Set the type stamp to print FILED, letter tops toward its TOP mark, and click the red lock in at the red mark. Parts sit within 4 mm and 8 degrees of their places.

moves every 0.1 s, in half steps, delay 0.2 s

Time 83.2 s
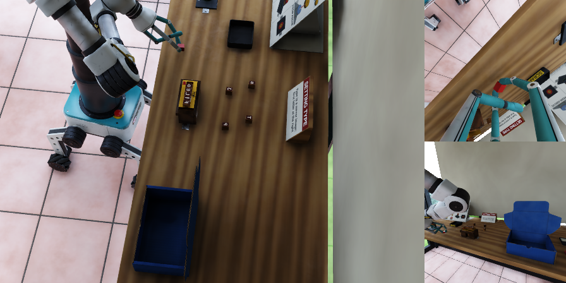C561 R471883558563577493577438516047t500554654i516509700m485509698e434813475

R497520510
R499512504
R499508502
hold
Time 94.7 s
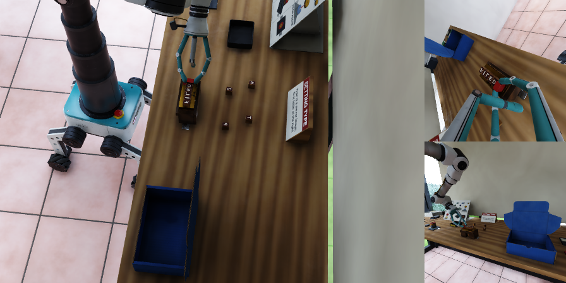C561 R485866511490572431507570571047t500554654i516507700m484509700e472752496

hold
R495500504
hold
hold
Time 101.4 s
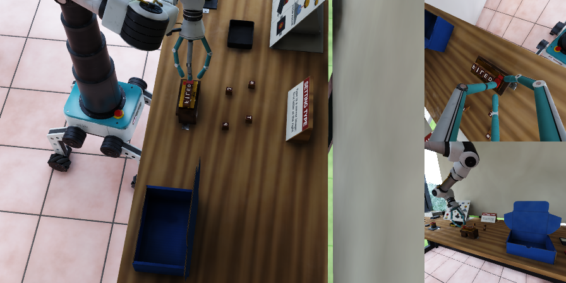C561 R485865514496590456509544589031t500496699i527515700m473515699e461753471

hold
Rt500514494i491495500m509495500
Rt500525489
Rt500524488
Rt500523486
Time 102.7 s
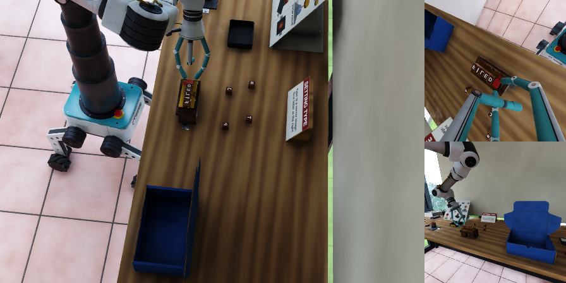C561 R485865513496590456509544589050t500553655i518510700m482510699e461753471

R499500502489500502500
R499504502476500502500
R499508502462500504500
R498512503454500506500
R499512502459500505500
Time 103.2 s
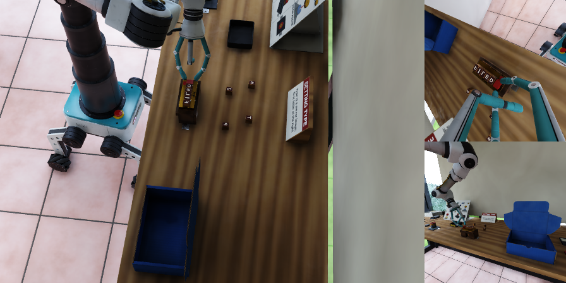C561 R485865513495586449509551586050t500553654i518510700m482510699e463754474

R496512502468500504500
R497508500482500501500
R497506500
R497504500
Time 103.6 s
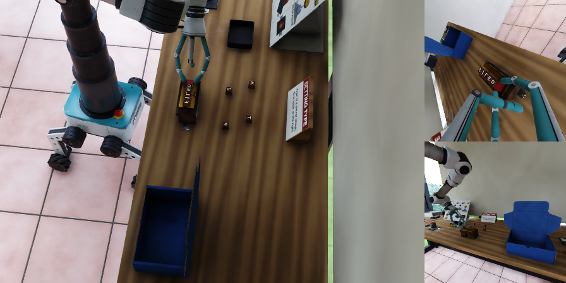C561 R485867511493572431507569572050t500553654i518510700m482510699e469759489

hold
hold
Ri499500499m501500500
Ri499501499
Rm502500501
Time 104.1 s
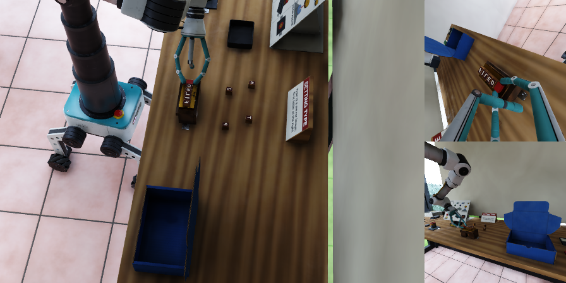C561 R485868511492571430507571570050t500553654i518510700m482510699e470761491

Ri498499500m504498500
Rm506498501
Rm507498500
Ri498498501m507498499
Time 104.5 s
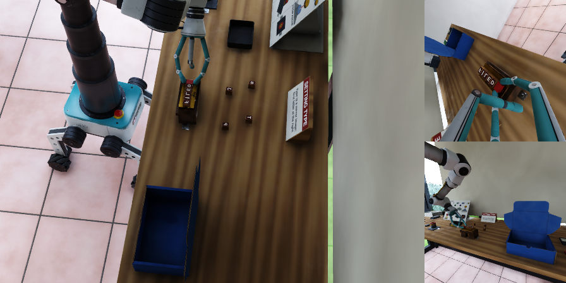C561 R485868511493571430507571570048t500553654i517510699m483509700e470761491

Ri496498500m506500497
Ri494498500m505501496
Ri492499498m503502495
Ri490500497m503502496
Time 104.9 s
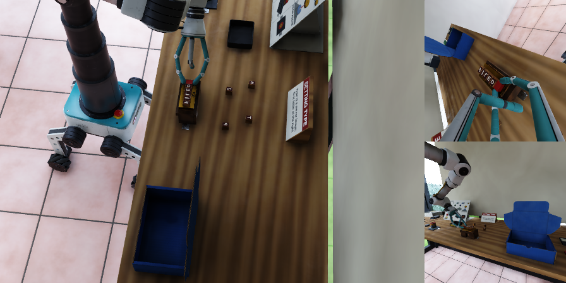C561 R485868511493571430507571570046t500553654i518508701m486508700e470761491

Ri490501496m503502498
hold
hold
hold
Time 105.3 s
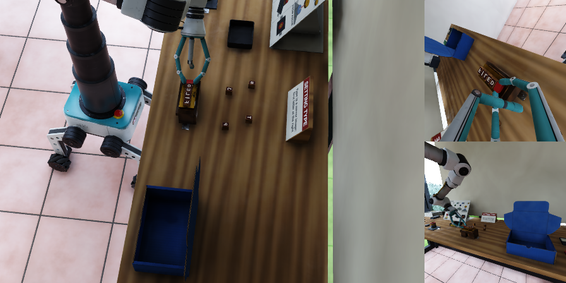C561 R485868511492571430507571570047t500553654i514509699m483510697e470761491

R500494503
R500492503
R500490503
hold
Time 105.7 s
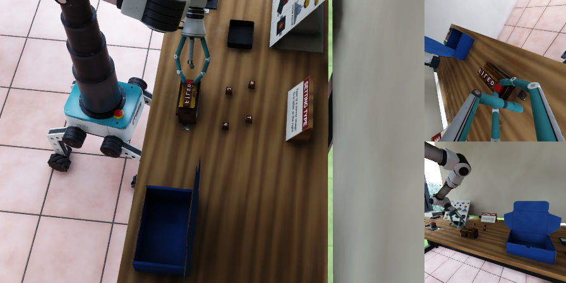C561 R485868511492571430507571570048t500553654i514509699m483511697e470761491

R499494504
Re502492501
hold
hold
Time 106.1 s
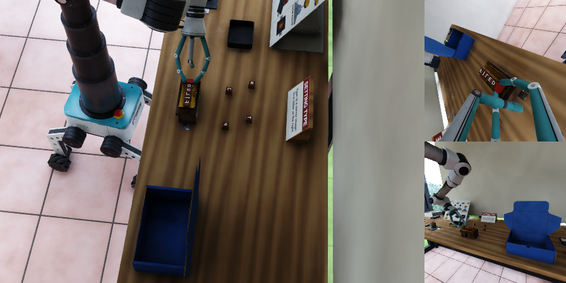C561 R485867511492571430507571570048t500553654i514510699m483512698e470760491

hold
R499500502
R499502502
hold
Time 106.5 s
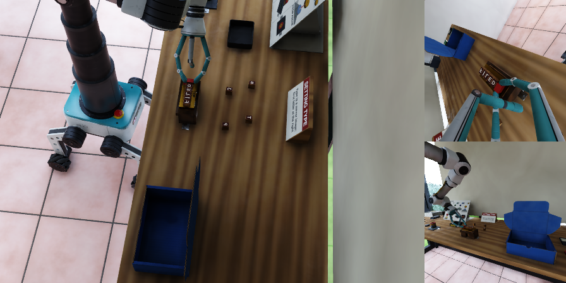C561 R485867511492571430507571570048t500553654i514510699m483512698e470760492

hold
hold
Ri505503500m497500503
Ri509505500m496499504
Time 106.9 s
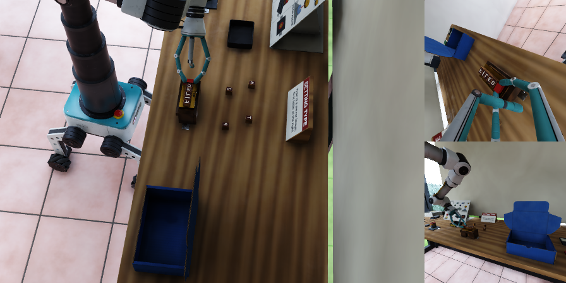C561 R485867511492571430507571570048t500553654i514510699m483511698e470760492

Ri511506500m496498504
Ri504501500m499499500
Ri497498501m502501499
Ri492495501m502501498
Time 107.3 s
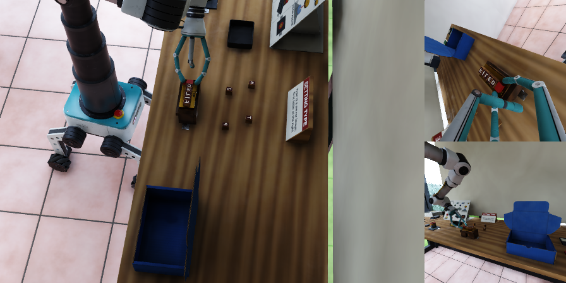C561 R485867511493571430507571570057t500553654i523514698m478510702e470760492

Ri496497501
hold
Ri502501500
hold
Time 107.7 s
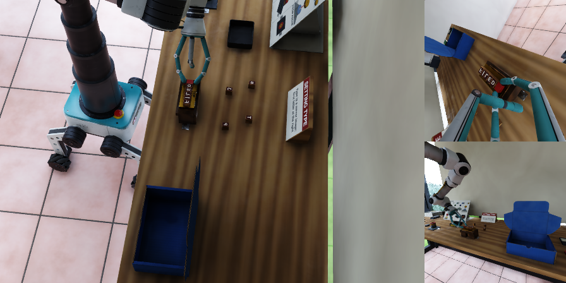C561 R485867511493571430507571570051t500553654i518511700m481511700e470760492

hold
R499492504521500498500
R501484506541500495500
R499478504552500493500
R499480502549500494500
R499486504532500496500
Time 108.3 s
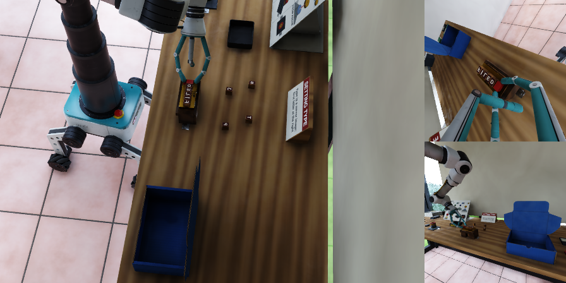C561 R485867512493577437508563577052t500553654i519511699m481511700e468758486

hold
hold
hold
hold
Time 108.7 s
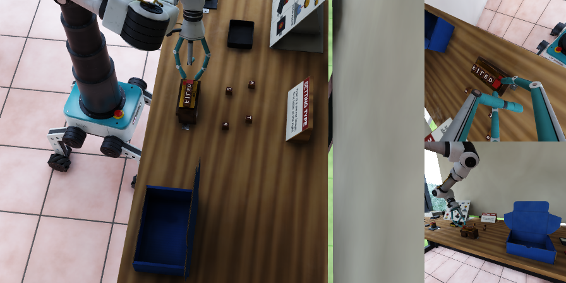C561 R485865513495590456509544589052t500553654i519511699m481511700e461754472

hold
Rt500483519i508504500m493505500
hold
Rt500482518
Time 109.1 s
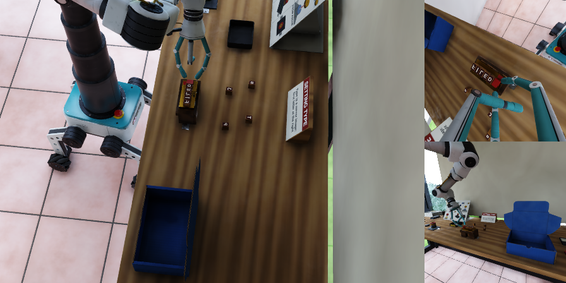C561 R485865514495590456509544589052t500553654i519511699m481511700e461754472

Rt500479516m498501500
Rt500478515
Rt500477514
Rt500479511
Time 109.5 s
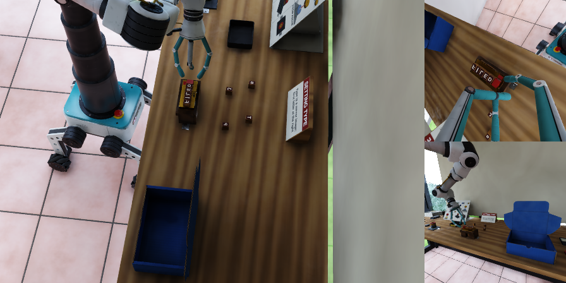C561 R485865514495590456509544589047t500528679i527515700m474516700e461754472

Rt500483509
Rt500489506
hold
hold
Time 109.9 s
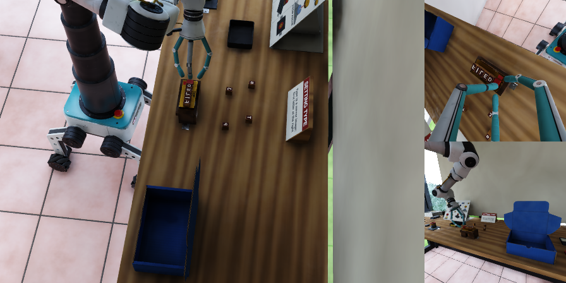C561 R485865514495590456509544589029t500501695i527515700m473516700e461754472

hold
R499506502
R499514502501500498500
R497520500
R499520502
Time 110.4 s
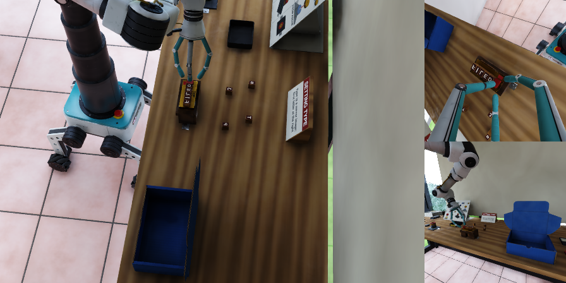C561 R485866514495590456509544589033t500494700i527515700m473516700e461754472

R499520502
R499524502
R498530499t500503500
R497536498t500506500
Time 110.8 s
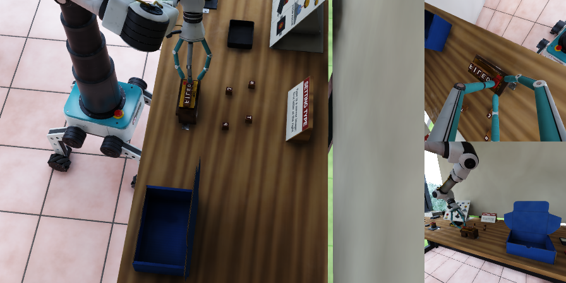C561 R485868514496590456509544589034t500492699i527515700m473516700e461756472

R498538496t500509500
R496540495t500511501
R498540493t500510501
Rt500511501
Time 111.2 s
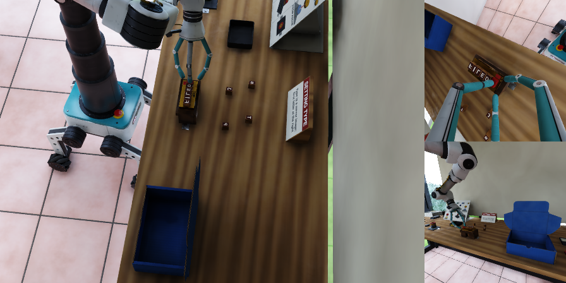C561 R485868515496589454510546588036t500489700i527515700m473516700e462757473

Rt500514499
Rt500517497
Rt500521494
Rt500523492
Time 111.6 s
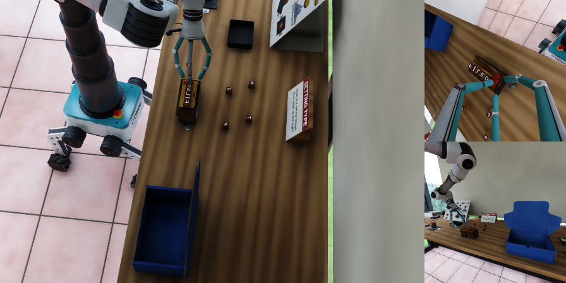C561 R485868515496588453510547588036t500488702i527515700m473516700e462757474

Rt500524490
Rt500523491
Rt500520494
Rt500514498
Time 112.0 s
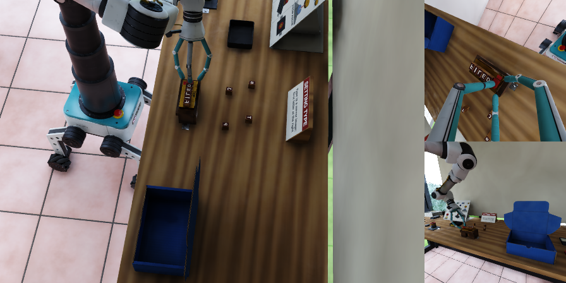C561 R485868514496588453510547588033t500493699i527515700m473516700e462757474

R498546503510498503500t500510502
R497554500512498504500t500508503e489522487
R497552498514500505500t500508503
R496540492512500504500t500510502
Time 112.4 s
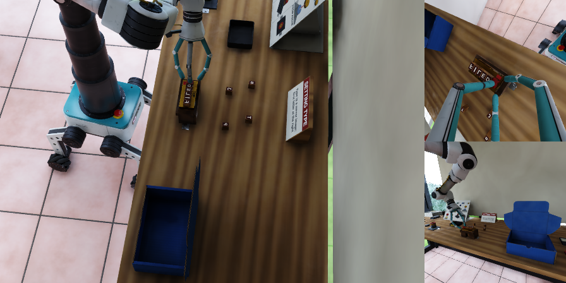C561 R485868514497589454509546588035t500490700i527515700m473516700e462757473

R497530488t500513499
R496522485t500520495
R497520488t500525491
Rt500524490
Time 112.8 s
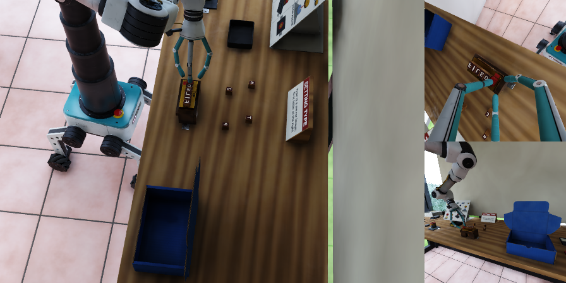C561 R485868515496590456508544589037t500488703i527515700m473516700e462756473

R496520499t500522490
Rt500519491
Rt500515494
Rt500512497
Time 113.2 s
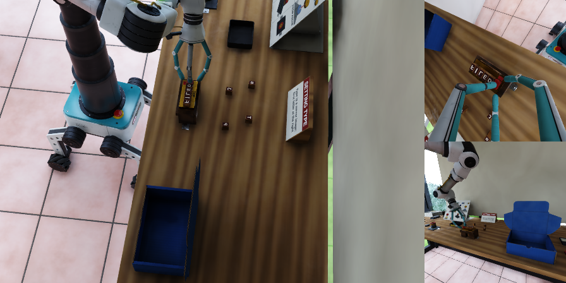C561 R485868512495590457509543590030t500497697i527515700m473516700e460755471

Rt500514496i491495500m509494500
Rt500524488
hold
hold
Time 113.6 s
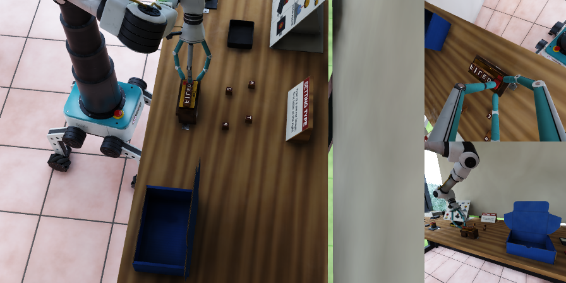C561 R485868513495591458508543590024t500495698i522513700m478512700e460755471

Rm502500500
R495516506
Ri500505502m502509501
Ri500508503m502516502
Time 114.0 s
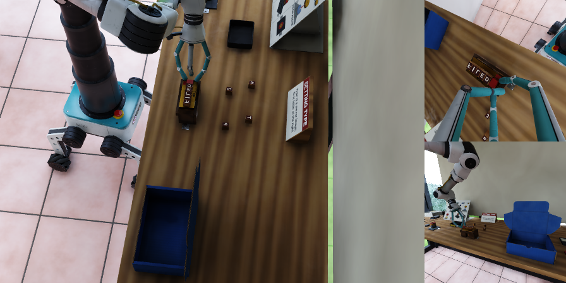C561 R486869514495591459508541591025t500520686i517507698m483504698e460756471

Ri500511504m501521503
Ri501512504m498521503
Ri504513504m498499500
Ri504504501m498488499
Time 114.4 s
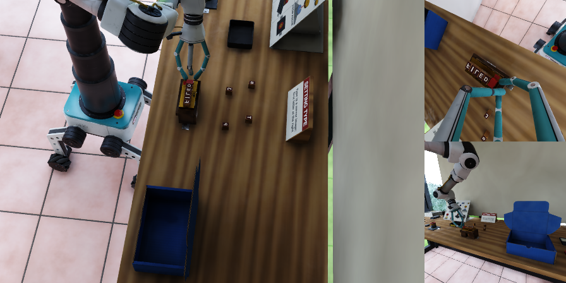C561 R485869515495591459508541591030t500520685i514509699m485522701e460756471

Ri501493498m498480498
Ri501485496m499486498
Ri499490497m501493499
Ri499496499m501493499
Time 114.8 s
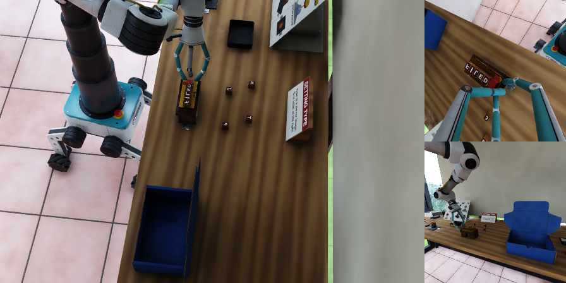C561 R485870514495591460508541591030t500520685i518514701m482512700e460756470

R498496499492500501500i498498500m502495500
R500492497479500502500i496499500
R500488497463500503500
R499484494450500503500i495496500m503493499
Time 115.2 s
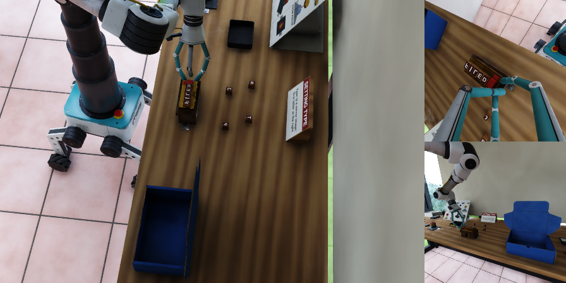C561 R485870514495591458508542590029t500520685i518511700m482510700e460756471

R499486492449502502500i495493499m503490498
R498492489456502503500i495489498m503486497
R498498486469502502500
R497502480i501494499m500494499
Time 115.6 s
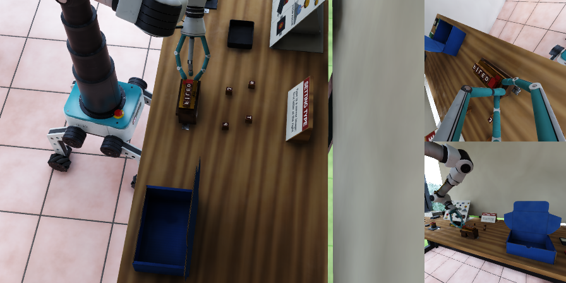C561 R485867514493577437507563577030t500520685i517514700m483514700e468758485

R497502478490500500500i501490498m499490499
Ri501485498m498486499
Ri501480498m497481500
Ri499478498m498480500
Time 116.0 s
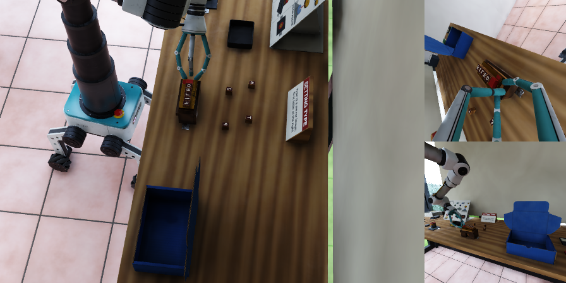C561 R485867514493572431507570571031t500520685i518515699m484515699e470761492

Ri497477498m499479500
hold
Rt500515489i497496500m501496499
Rt500521484i495495499m502494498
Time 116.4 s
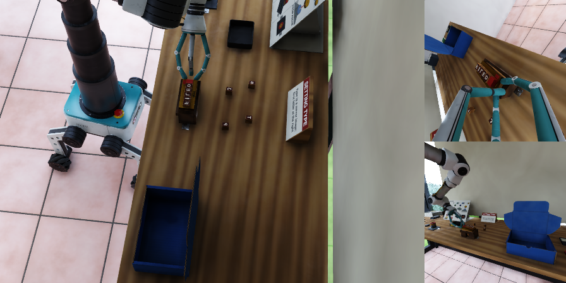C561 R485867515493572431506569572028t500520685i517511700m484511700e470761492

Rt500520483i494492498m503491497
Rt500518482i492485498m505484496
Rt500512485i492479497m507477495
Ri492475496m509474494
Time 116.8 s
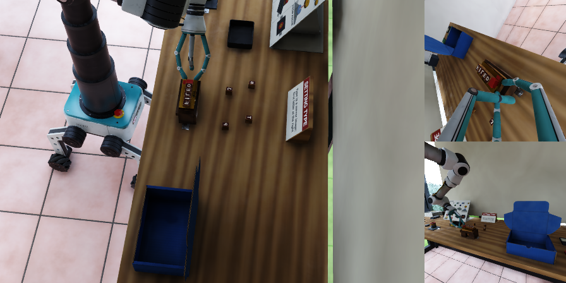C561 R485867514493572431506570572047t500543667i517515700m483515700e470761491

Ri492474496m508475496
Rt500501499i491474495m507476496
hold
R495498469
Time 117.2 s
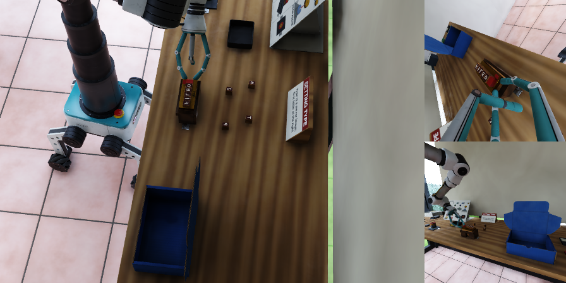C561 R485868515493572431506569572047t500553654i517510701m485508699e470761492

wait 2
R495494469
R495492469
R495490469
R495490469e502490501
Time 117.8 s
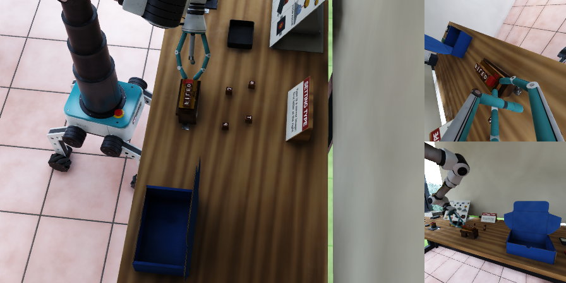C561 R485868515493572431506569572046t500554654i516508700m485507699e470761492

hold
hold
Ri501500499m497509501
Ri503498499m492526504
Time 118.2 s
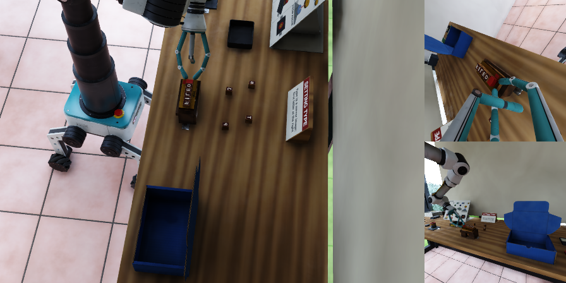C561 R485867515493572431506569572043t500554654i514509700m487500698e470760492

R498500476i505494499m490527504
Ri505482499m492523502
Ri499478499m498509501
R497498500500500500500i494475499m499502502
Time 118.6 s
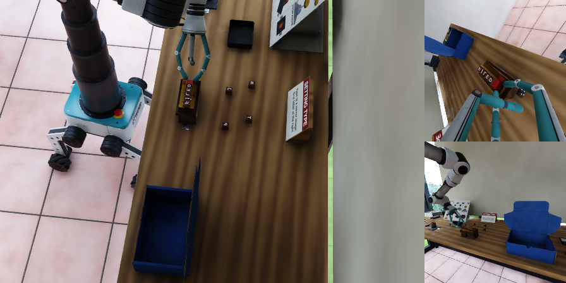C561 R485866513492571430507570571055t500554654i515522699m483513700e470759491

Ri494486499m502490502
Ri500503501m505482501
R499498504i503509501m505485498
Ri503510501m502497498
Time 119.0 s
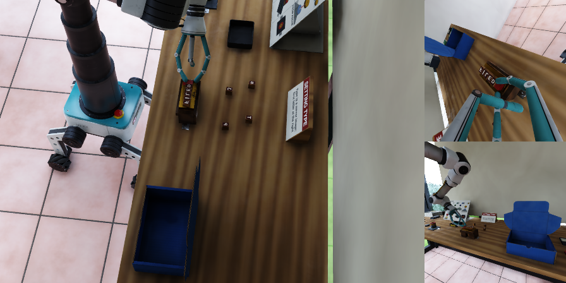C561 R485866512493572431507570571047t500554654i512498698m482515701e470759491

Ri502506501m499506499
Ri501505501
Ri501506501
Ri502506501
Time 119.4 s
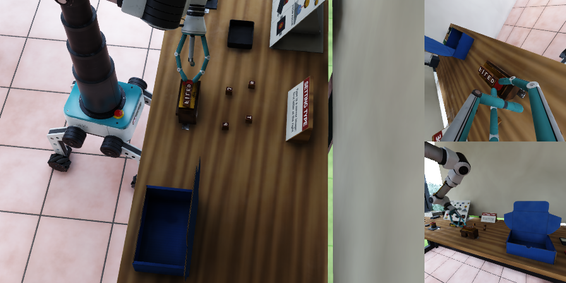C561 R485866513493572431507570571044t500554654i515507699m486505700e470759492

Ri502506501m500501500
hold
Ri502503500m498502500
Ri501499499
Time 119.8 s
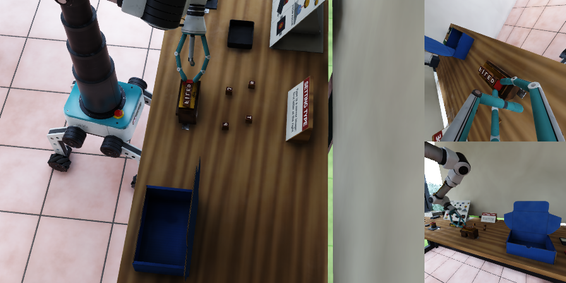C561 R485866513492571430507570571048t500554654i517512700m485508700e470759492

Ri500496499
hold
Ri499498500
hold
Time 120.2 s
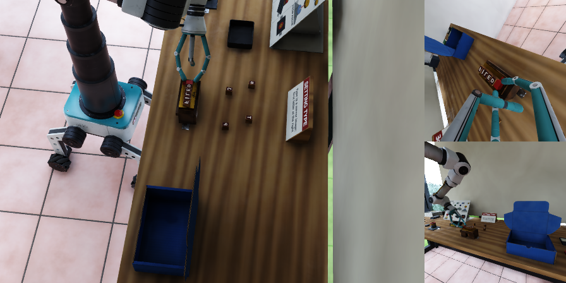C561 R485866513493572430507570571051t500554654i519512700m483510700e470759492

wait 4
R497498498
R496498492497498500500
R496502492
R496504495
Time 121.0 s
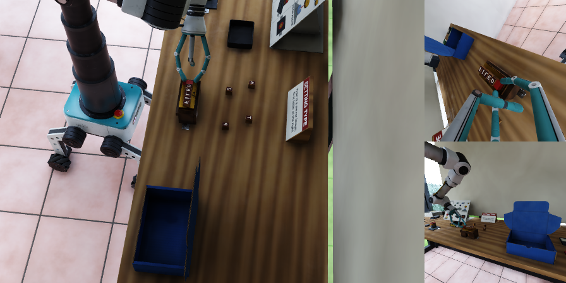C561 R485866512493571430507570571050t500554654i518510700m483510700e470759492

R497506500
R497504500
R499502502
hold
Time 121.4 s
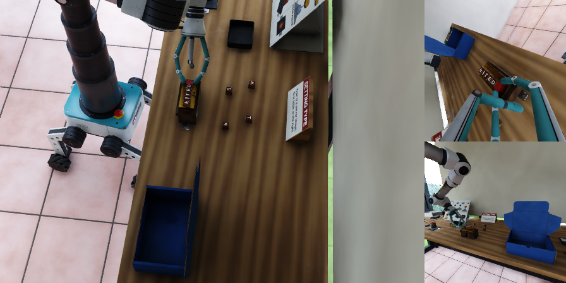C561 R485867511493571430506571570050t500554654i518510700m483510700e470760492

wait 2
Ri498499500m503498500
Rm504497499
Ri498499500
Ri496499499
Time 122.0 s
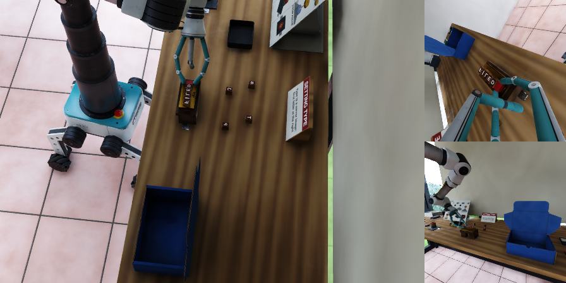C561 R485868511493571430506571570049t500554654i517510700m484509700e470760492

Ri494498499m503499499
Ri493497499m503500500
Ri492497498
Ri492498498m503501499
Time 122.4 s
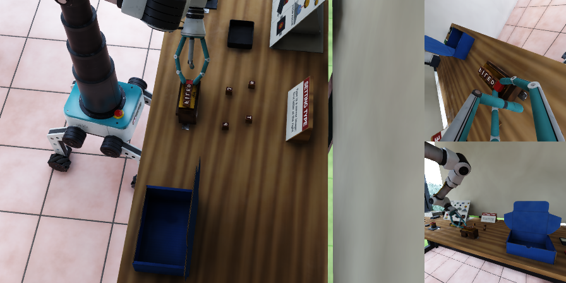C561 R485868511493571430506571570047t500554654i516509700m485508699e470760492

Ri492499498m505501499
hold
hold
R498496503
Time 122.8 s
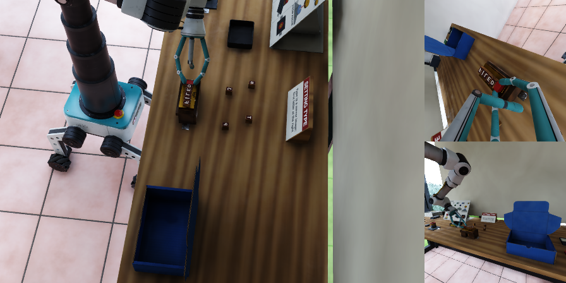C561 R485868511493571430506571570047t500554654i514508700m483509700e470760492

R498492503
hold
R499492502
R499494502
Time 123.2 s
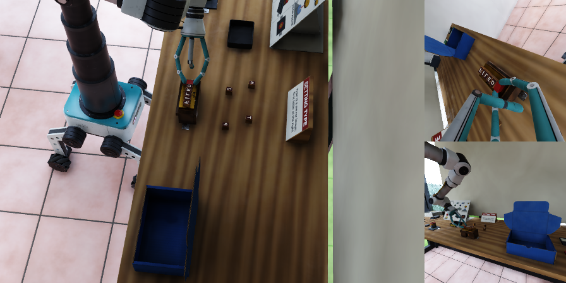C561 R485867511493571430506571570047t500554654i514509700m483510700e470760492

hold
R499496504
hold
hold
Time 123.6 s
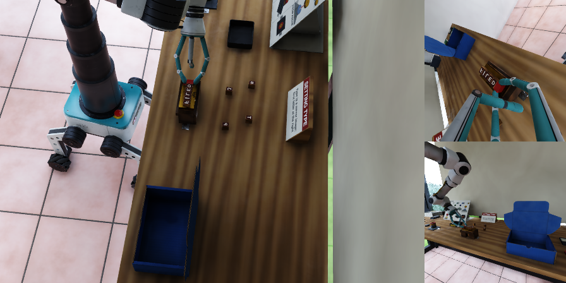C561 R485866511493571430506571570047t500554654i514509700m483510700e470760491

hold
R499494502
R498488503
R499478504
